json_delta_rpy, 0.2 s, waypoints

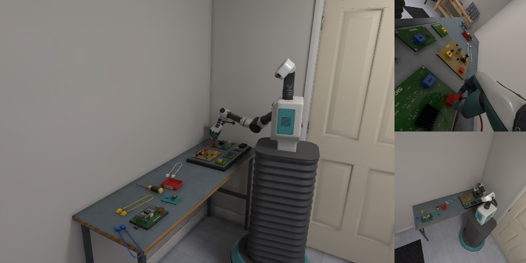R 544 -387 86, 21 2 -98, 23 97 6, 5, tips 15 33 124, 15 62 125, 6 45 62, -11 43 56, -22 42 51. Base. Camera -52 1759 888, 31 -90 -31, -94 -33 1

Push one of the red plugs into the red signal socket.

{"arm": {"position": {"x": -0.6, "y": 0.9, "z": -2.7}, "rotation": {"roll": 0.9, "pitch": 4.0, "yaw": 0.5}, "grip": 0.00, "thumb": {"thumb_x": 4.4, "thumb_y": 26.7, "thumb_z": -10.8}, "index": {"index_x": 5.8, "index_y": -27.8, "index_z": -12.8}, "middle": {"middle_x": -0.1, "middle_y": -0.7, "middle_z": 0.7}, "ring": {"ring_x": 0.5, "ring_y": 0.0, "ring_z": -0.3}, "little": {"little_x": 0.3, "little_y": 0.5, "little_z": -0.4}}, "base": {"forward": 0.0, "left": -0.1, "turn_left": 0.0}}
